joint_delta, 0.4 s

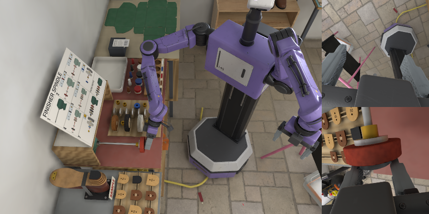R joints 82 38 80 92 37 62 -76, 631 -124 100, 54 12 -83, -64 -58 -50, 47. L joints 162 -16 -48 88 60 -112 -8, 423 413 492, 0 0 -100, 0 -100 0, 94. Torso joints 794. Camera 1018 396 1347, -40 -42 -82, -69 73 -4

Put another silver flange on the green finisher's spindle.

R500508503463536473460488
